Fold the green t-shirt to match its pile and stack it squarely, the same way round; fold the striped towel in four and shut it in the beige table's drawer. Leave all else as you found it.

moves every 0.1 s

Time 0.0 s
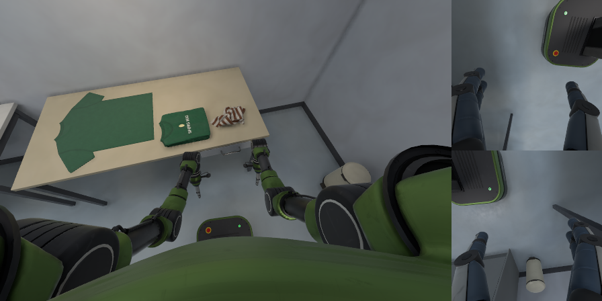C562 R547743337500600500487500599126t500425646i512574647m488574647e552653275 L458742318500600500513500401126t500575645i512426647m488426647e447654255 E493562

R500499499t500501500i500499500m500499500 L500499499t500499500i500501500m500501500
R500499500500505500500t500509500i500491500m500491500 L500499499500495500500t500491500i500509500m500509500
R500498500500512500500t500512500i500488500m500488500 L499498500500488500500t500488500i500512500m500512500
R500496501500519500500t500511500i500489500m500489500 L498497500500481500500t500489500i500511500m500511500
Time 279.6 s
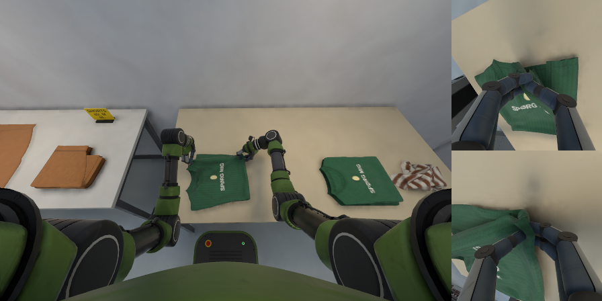C558 R525709366466594499594534502000t500492642i512509645m488509645e557649281 L453688350500598478533520592000t500504641i512500642m488492644e446655264 E500557

L490521523493497501500
L492521522494497501500
L493521522494497501500
L495520520494498501500
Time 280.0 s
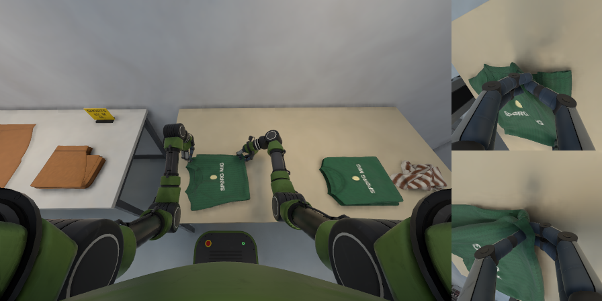C558 R525709366466594500594534502000t500492642i512509645m488509645e557649281 L450695358500595470529528591000t500504641i512500642m488492644e445652273 E500557

L496520519494498501500
L497519518495498501500m500520490
L498518517496498500500
L498517515496499500500
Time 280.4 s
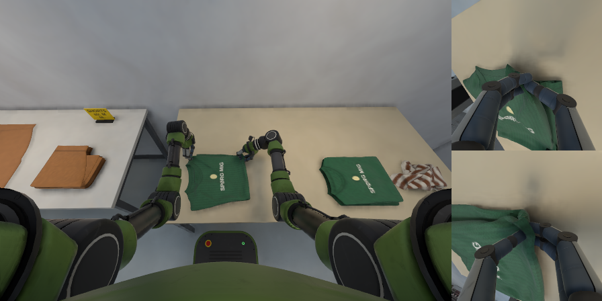C558 R525709366466594499594534502000t500492642i512509645m488509645e557649281 L449702364500593463527535590000t500504641i512500642m488492644e445649282 E500557

L499515513497499500500
L499514512497499501500
L500512510498499501500
L500508507
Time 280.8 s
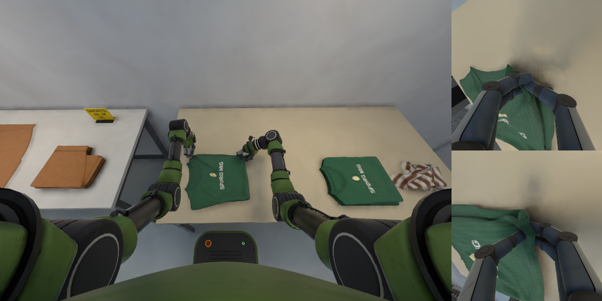C558 R525709366466594499594534502000t500492642i512509645m488509645e557650281 L448707369500591459526539588000t500504641i512500642m488492644e445645289 E500557

hold
L500500500500500500500
hold
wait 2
L500500500
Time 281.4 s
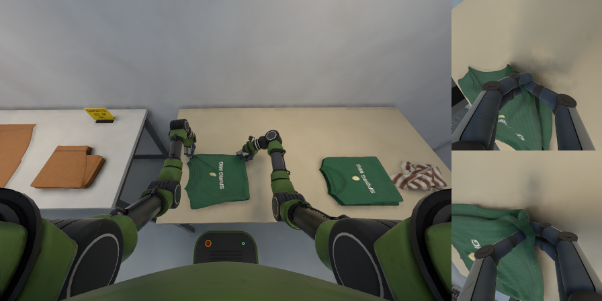C558 R525709366466594499594534502000t500492642i512509645m488509645e557650281 L448708370500591459526540588000t500504641i512500642m488492644e445644290 E500557

L500501502
L500501503
L500501503
L500501503t500488493i500506496m500514494
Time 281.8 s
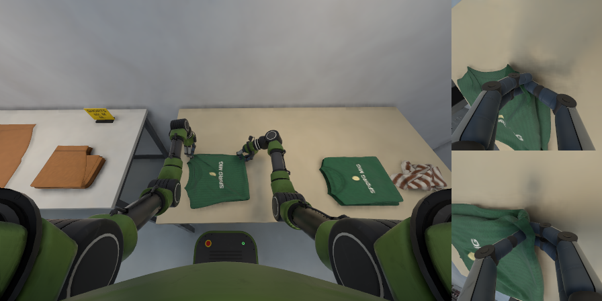C558 R525709366466594499594534502000t500492642i512509645m488509645e557649281 L448709371500591459526540588000t500504641i512500642m488492644e445644291 E500557

L500500503t500501501i500494502m500502500
Lt500514504i500483504m500491502
L500499502t500513505i500486504m500493502
Lt500519504i500485503m500487501
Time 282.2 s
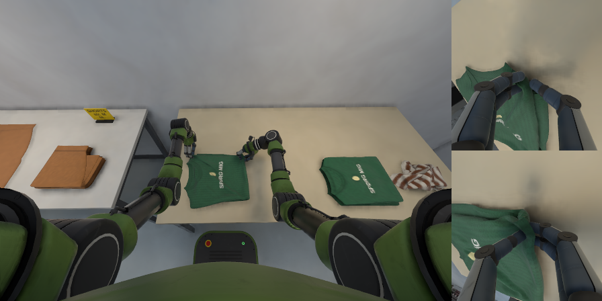C558 R525709366466594499594534502000t500492642i512509645m488509645e557650281 L448709372500591459526540588012t500515645i512487646m488485647e445643292 E500557

L500499501t500507501i500493501m500494500
L500499501t500507500i500492500m500493500
L500499502t500502500i500495500m500497500
L500499502t500505500i500494500m500495500
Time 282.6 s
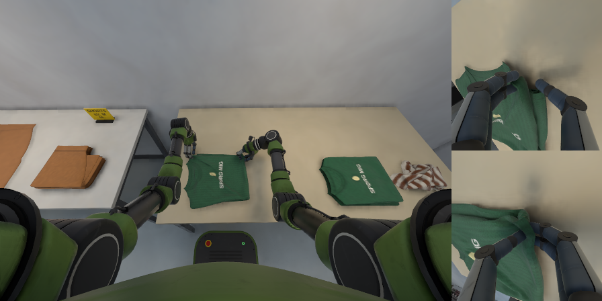C558 R525709366466594499594534502000t500492642i512509645m488509645e557650281 L448709373500591459526540588028t500523646i512479646m488478647e445642293 E500557

L500498502t500503500
L500492501i500497500
L500485501
L500479501
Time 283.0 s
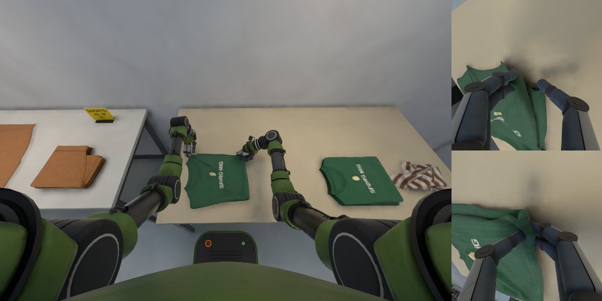C558 R525709366466594499594534502000t500492642i512509645m488509645e557649281 L448706373500591459526540588034t500526646i512475646m488475647e445642294 E500557

L500477501
L500476501
L500477500501501500500
L499481492503506498500
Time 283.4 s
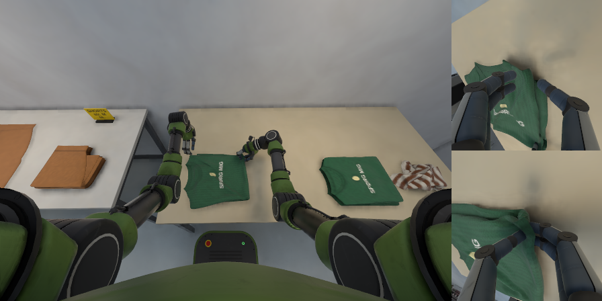C558 R525709366466594499594534502000t500492642i512509645m488509645e557650281 L448699374500592460526539588034t500526646i512475646m488475647e445642294 E500557

L497486482506511497500
L496489474508515496500
L496491470509517495500
L496491470509517495500
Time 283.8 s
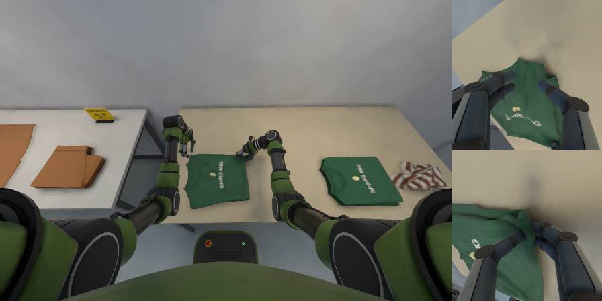C558 R525709366466594499594534502000t500492642i512509645m488509645e557650281 L447695366498595469542529586034t500526646i512475646m488475647e444648285 E500557

L496492470509518495500
L496492471509518495500
L496492471509518495500
L495491471509517495500
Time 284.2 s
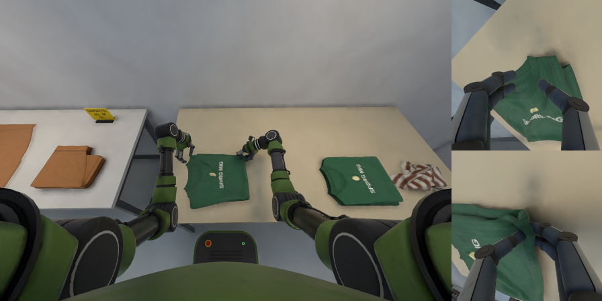C558 R525709366466594499594534502000t500492642i512509645m488509645e557649281 L446693357498598480561517578034t500526646i512475646m488475647e443653272 E500557

L496492471509517495500
L496494470508518496500
L497498470507518497500
L498500469506519498500
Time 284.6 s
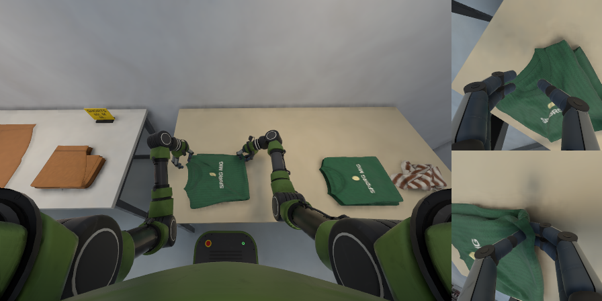C558 R525709366466594499594534502000t500492642i512509645m488509645e557649281 L444691348499599489576507565034t500526646i512475646m488475647e443656261 E500557

L498501469505519498500
L499502468505519498500
L498502468505518499500
L498502468505518499500
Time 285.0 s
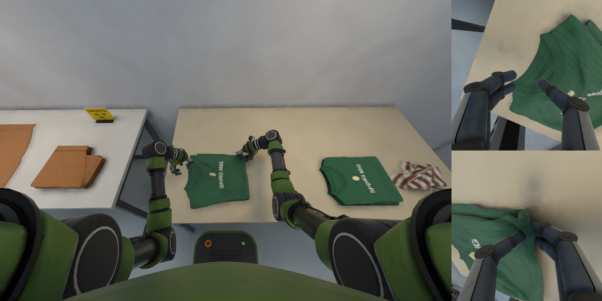C558 R525709366466594499594534502000t500492642i512509645m488509645e557649281 L444692338499600496588502547034t500526646i512475646m488475647e444657251 E500557

L498501470505518499500
L499501479504513499500
L500500489
hold
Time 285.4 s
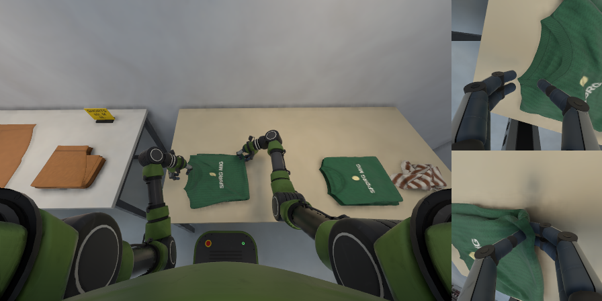C558 R525709366466594499594534502000t500492642i512509645m488509645e557649281 L444692332500600501594500535034t500526646i512475646m488475647e445658244 E500557

hold
hold
R501499498 L501500498
R504499496 L503499497 B502502501
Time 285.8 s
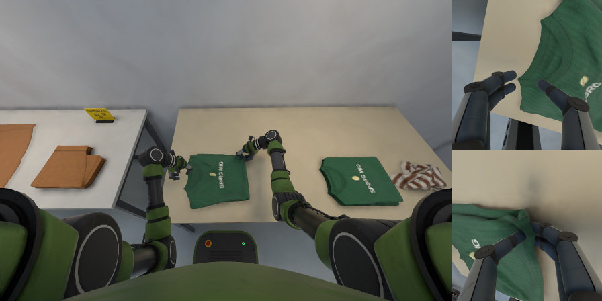C558 R525709366466594499594534502000t500492642i512509645m488509645e557649281 L444692332500600500594500535034t500526646i512475646m488475647e445658244 E500557

R508499494 L506499496500501500500 B503504503
R511500493500501500500 L509500496 B505506504
R514500491 L512501495 B506507505
R517500488500502500500 L516500493500502500500 B508509507
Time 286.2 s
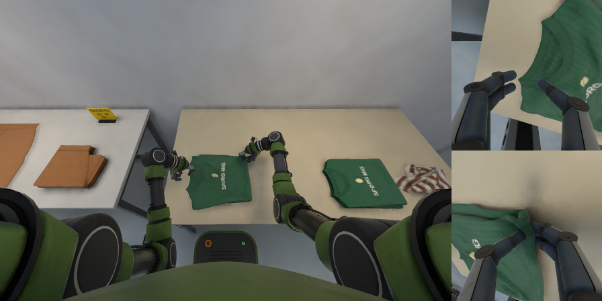C558 R529709364466594500594534501000t500492642i512509645m488509645e559650279 L447692331500600500594500534034t500526646i512475646m488475647e446658242 E500557

R520499487500502500500 L519500491 B509511508
R523499485500502500500 L521499490500502500500 B510512508
R524499484500502500500 L521499490500502499500 B511512508
R524499484500502500500 L522499489500502499500 B511512509
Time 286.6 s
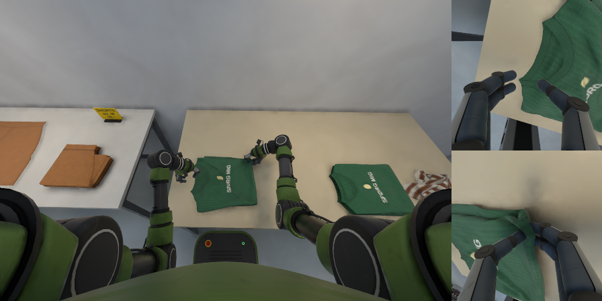C558 R537709359466594501594534499000t500492642i512509645m488509645e561652273 L454692328500600500595500531034t500526646i512475646m488475647e447658239 E500557

R524500484 L522500489500502500500 B510512509
R523500484500502500500 L521500490500502500500 B509511508
R521499484 L519499490500502500500 B509510507
R519500485500502499500 L517499491 B508509506
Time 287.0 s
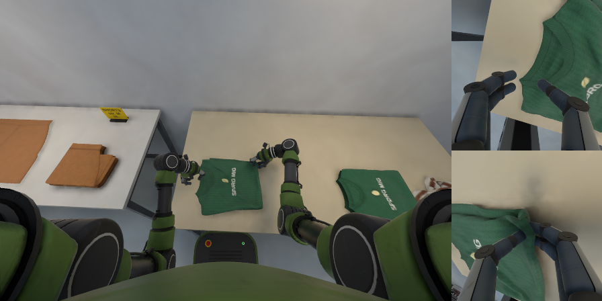C558 R544709354466594502594534497000t500492642i512509645m488509645e562654269 L461692325500600500596500529034t500526646i512475646m488475647e446658236 E500557

R517499489 L515499492 B507508505
R513500491 L512500494500501500500 B505506504
R509499493 L509499495 B503504503
hold
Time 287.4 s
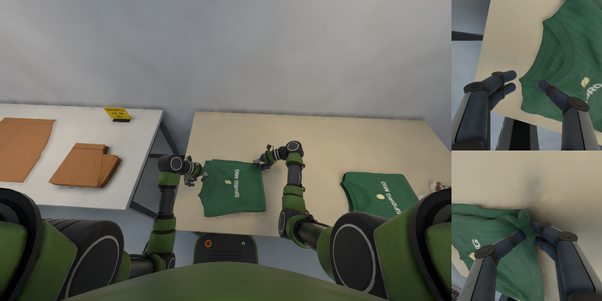C558 R549709351467594502594533496000t500492642i512509645m488509645e563655266 L465692323500600500596500528034t500526646i512475646m488475647e446658234 E500557

L503499497
hold
hold
R500500500
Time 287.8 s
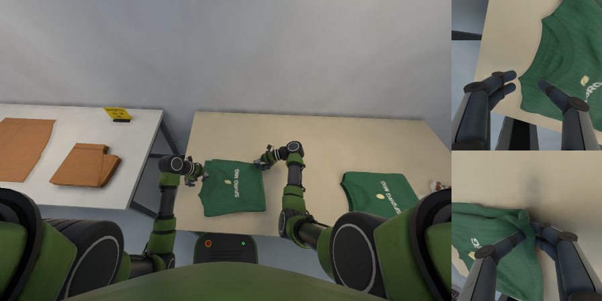C558 R548709351467594502594533496000t500492642i512509645m488509645e562655266 L465692323500600500596500528034t500526646i512475646m488475647e445658234 E500557

hold
hold
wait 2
R500500499 L500500499
Re500496501 Le500497500
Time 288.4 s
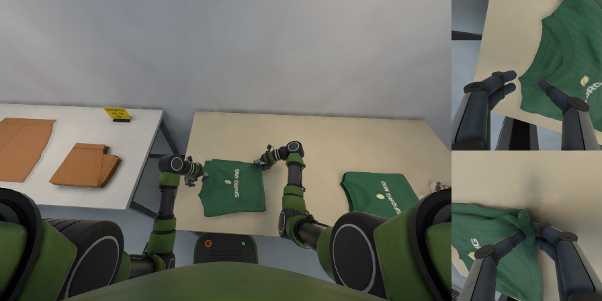C558 R549709351467594502594533496000t500492642i512509645m488509645e562655266 L465692323500600500596500528034t500526646i512475646m488475647e445658234 E500557

Re500493502 Le500493499
Re500489502 Le500489498
Re501486502 Le500486497
R500500499e501482503 Le500483497
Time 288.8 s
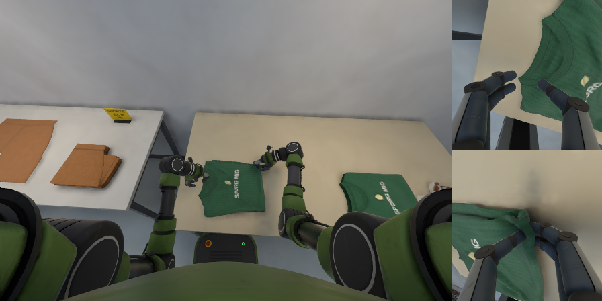C558 R549712351467594502594533496000t500492642i512509645m488509645e562654267 L465695323500600500596500528034t500526646i512475646m488475647e445658233 E500557

Re501479504 L500501499e500480497
Re501476505 Le500477497
Re501474506 Le500475497
Re502472507 Le500474497
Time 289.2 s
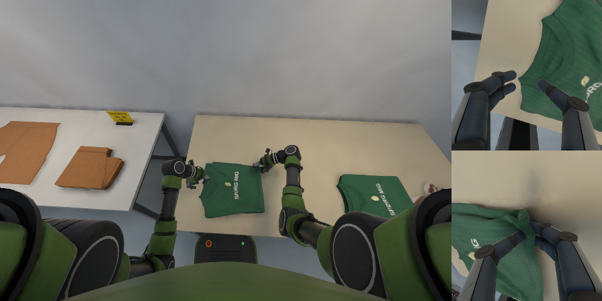C558 R549719352467594502594533496000t500492642i512509645m488509645e563654268 L465702323500600500596500528034t500526646i512475646m488475647e445657232 E500557

Re502471508 Le500473498
Re502470509 Le500473498
Re502470510 Le500473499
Re503469511 Le500473500
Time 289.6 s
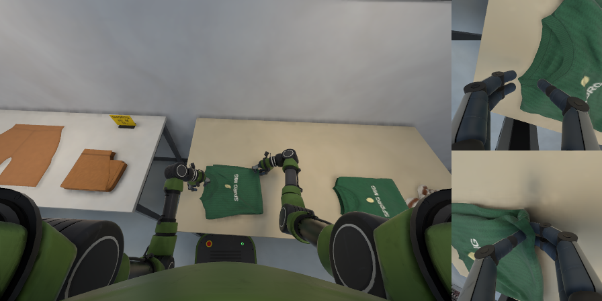C558 R549728352467594502594533496000t500492642i512509645m488509645e563653271 L465711323500600500596500528034t500526646i512475646m488475647e445657232 E500557

Re503469512 Le500473501
Re503468513 L500499499e500473501
Re504467515 Le500473502
Re504467517 Le500474503
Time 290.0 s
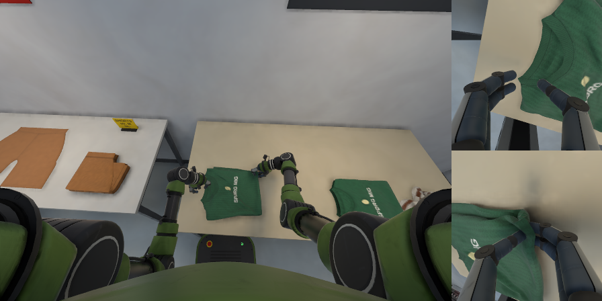C558 R549737351467594502594533496000t500492642i512509645m488509645e564652275 L465720323500600500596500528034t500526646i512475646m488475647e445657232 E500557

Re504469517 Le500477503
Re504473515 L499499499e500480503
R500498499e503478513 Le500484503
Re503482511 L499498499
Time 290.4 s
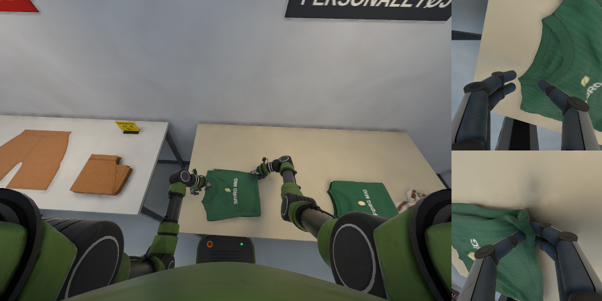C558 R549744351467594502594533496000t500492642i512509645m488509645e566650280 L465727323500600500596500528034t500526646i512475646m488475647e445657232 E500557

hold
hold
Re501496503
hold
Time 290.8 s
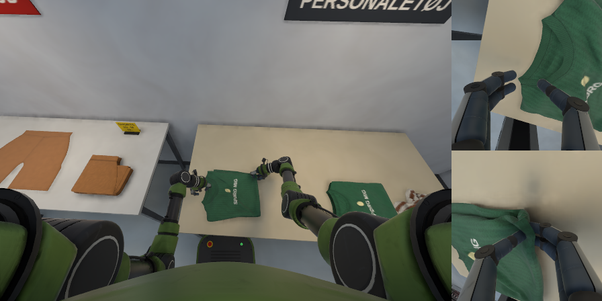C558 R549746351467594502594533496000t500492642i512509645m488509645e566649281 L465729323500600500596500528034t500526646i512475646m488475647e445657233 E500557

hold
hold
hold
L500499499500501500500
L501501496500507500500
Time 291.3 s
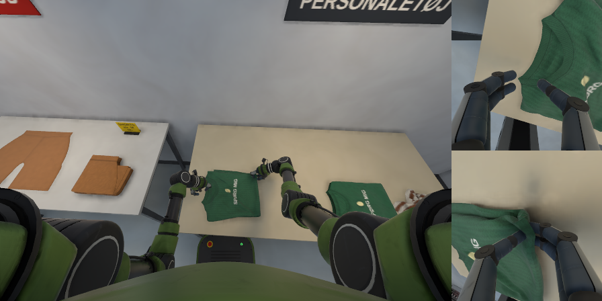C558 R549746351467594502594533496000t500492642i512509645m488509645e566649282 L465729323500600500596500528034t500526646i512475646m488475647e445657233 E500557

L502503494500515500500
L502505491500520500500
L502505491500522500500t500501500i500499500
L502505490500523499500
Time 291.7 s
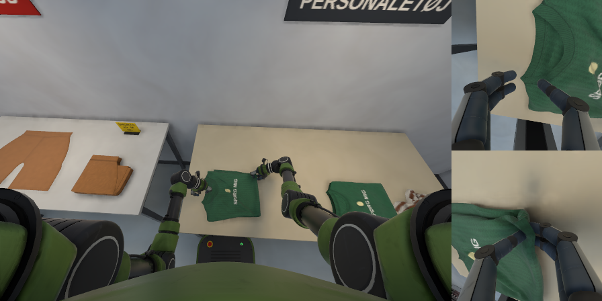C558 R549746351467594502594533496000t500492642i512509645m488509645e566649282 L465731320499600500600501506035t500526646i512475647m488475647e445658234 E500557

L503505490500523499500
L503505490500523500500
L503505491500523500500
L502505491500523500500
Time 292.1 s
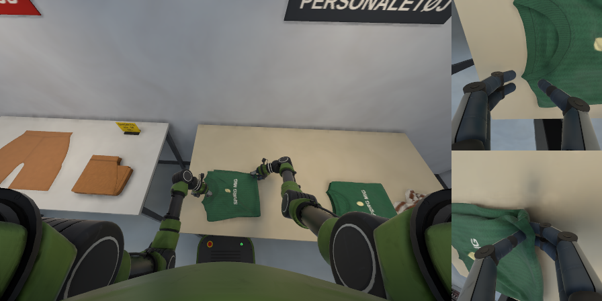C558 R549746351467594502594533496000t500492642i512509645m488509645e566649282 L467733317500600500598500480035t500527646i512474647m488475647e445658236 E500557

L502505490499523500500m500499500
L502505490499523500500
L502505490499523500500
L502505490500523500500
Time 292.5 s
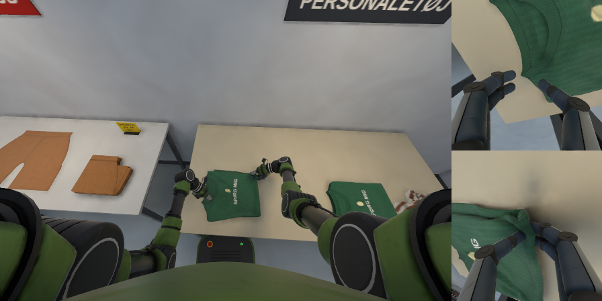C558 R549746351467594502594533496000t500492642i512509645m488509645e566649282 L467735314500600500589500455036t500527646i512474647m488474647e445658238 E500557

L502505491500523500500
L503506490500523500500
L503506490500523500500
L502505490500522500500
